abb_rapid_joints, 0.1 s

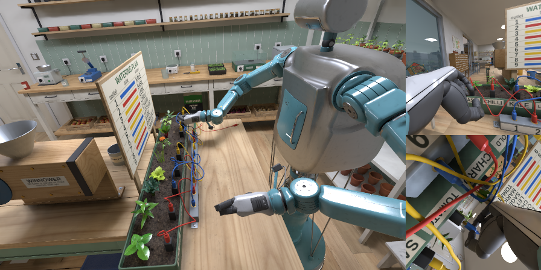R joints 52 43 -81 92 -42 -64 26, 613 -316 146, 67 -74 -5, 74 67 6, 0, tips 18 35 105, 19 57 107, 7 45 63. L joints -28 70 -1 130 -28 -35 133, 443 334 170, 63 -43 -65, -76 -50 -41, 12, tips 17 -28 106, 17 -66 108, 6 -44 74. Torso joints 380. Base. Camera 481 696 652, 1 -84 -54, -100 3 -7
T_ROB_R: MoveAbsJ [51.7,43.5,-81.0,91.6,-41.7,-64.0,25.7], vmax, fine, tool0;
T_ROB_R: g_MoveTo 0.4;
T_ROB_R: Set_thumb [17.5,35.4,105.3];
T_ROB_R: Set_index [18.8,56.7,107.2];
T_ROB_R: Set_middle [6.5,45.0,63.0];
T_ROB_L: MoveAbsJ [-28.1,69.7,-0.9,129.7,-28.3,-34.8,133.3], vmax, fine, tool0;
T_ROB_L: g_MoveTo 12.0;
T_ROB_L: Set_thumb [17.2,-27.9,106.3];
T_ROB_L: Set_index [17.4,-65.7,107.7];
T_ROB_L: Set_middle [6.0,-43.9,73.9];
Set_torso [380.2];
Set_base [0.0,0.0,0.0];

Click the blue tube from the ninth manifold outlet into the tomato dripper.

T_ROB_R: MoveAbsJ [51.1,42.8,-81.1,90.1,-42.7,-63.7,26.7], vmax, fine, tool0;
T_ROB_R: g_MoveTo 0.0;
T_ROB_R: Set_thumb [21.6,59.2,90.3];
T_ROB_R: Set_index [23.7,34.0,90.2];
T_ROB_L: MoveAbsJ [-27.8,69.7,-1.2,129.6,-28.2,-34.9,133.3], vmax, fine, tool0;
T_ROB_L: g_MoveTo 12.4;
T_ROB_L: Set_thumb [16.8,-27.3,106.4];
T_ROB_L: Set_index [17.1,-65.7,107.6];
T_ROB_L: Set_middle [5.7,-44.0,73.2];
